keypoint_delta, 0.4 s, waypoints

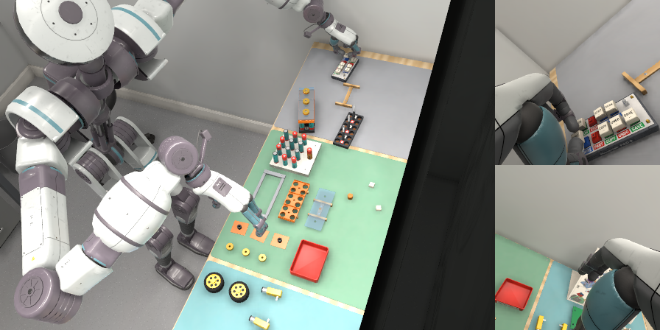R -181 1149 642, 0 100 0, 84 0 -54, 119, tips 21 -14 152, 30 130 154, 6 130 155. L 208 1515 1567, 14 99 7, -91 10 40, 2, tips 24 -42 133, 27 -73 135, 9 -56 79. Base. Camera 1558, -11 82 57, 99 14 0

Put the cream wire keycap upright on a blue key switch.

R500500500i500500500m500500500 L502511500504500497496501502t501493497i501505497m500500500 B500500500
